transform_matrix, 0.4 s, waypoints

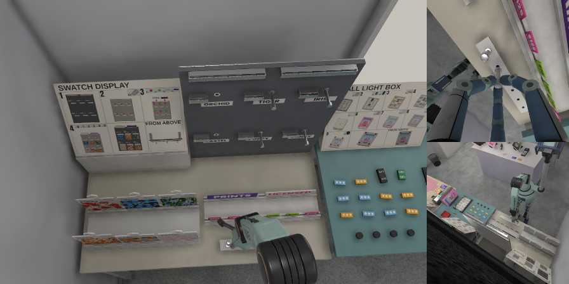R 415 82 98, 0 0 -100, 50 -86 0, 9, tips 0 -12 145, 11 6 145, -11 7 145. Base. Camera 207 200 1425, 41 -2 -91, -5 -100 0
matrix: 0.865 0.502 0.005 0.415 0.502 -0.865 0.004 0.082 0.006 -0.001 -1.000 0.098; gripper: 0.009; thumb: 0.000 -0.012 0.145; index: 0.011 0.006 0.145; middle: -0.011 0.007 0.145
base: 0.000 0.000 0.000

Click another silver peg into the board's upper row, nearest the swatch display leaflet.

matrix: 0.839 0.505 0.205 0.427 0.504 -0.862 0.061 0.087 0.207 0.052 -0.977 0.179; thumb: 0.000 0.007 0.134; index: -0.013 -0.007 0.128; middle: 0.013 -0.008 0.127
